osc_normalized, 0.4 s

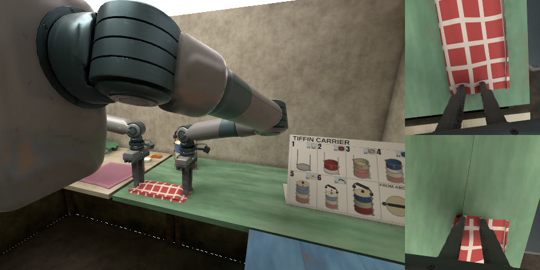R 541 -124 18, 0 0 -100, -100 0 0, 30. L 541 127 18, 0 0 -100, -100 0 0, 30. Base. Camera -157 -401 437, 93 28 -22, 29 -96 2

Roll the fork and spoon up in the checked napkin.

[-0.001, -0.001, -0.015, 0.000, 0.000, 0.000, 0.54, -0.005, 0.000, -0.014, 0.000, 0.000, 0.000, 0.54, 0.000, 0.000, 0.000]
